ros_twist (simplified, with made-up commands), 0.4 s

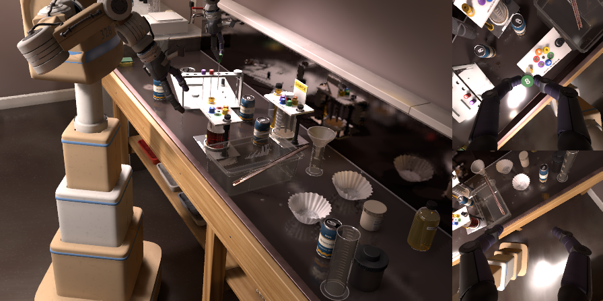R 416 -424 485, 54 17 -82, 3 -98 -19, 84, tips 0 -51 146, 0 50 146. L 470 228 387, 20 -5 -98, -25 -97 0, 16, tips 0 17 145, 0 -16 146. Base. Camera 586 -1678 1059, -3 86 -50, 100 7 7

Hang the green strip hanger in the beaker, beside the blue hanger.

right_twist: {linear: {x: -0.003, y: 0.007, z: 0.003}, angular: {x: -0.01, y: 0.00, z: 0.00}}
right_gripper: {position: 0.084}
right_thumb: {thumb_x: 0.000, thumb_y: 0.000, thumb_z: 0.000}
right_index: {index_x: 0.000, index_y: 0.000, index_z: 0.000}
left_twist: {linear: {x: -0.003, y: 0.007, z: 0.000}, angular: {x: 0.00, y: 0.00, z: 0.00}}
left_gripper: {position: 0.001}
left_thumb: {thumb_x: 0.000, thumb_y: 0.000, thumb_z: 0.000}
left_index: {index_x: 0.000, index_y: 0.000, index_z: 0.000}
cmd_vel: {linear: {x: 0.021, y: -0.054}, angular: {z: -0.036}}
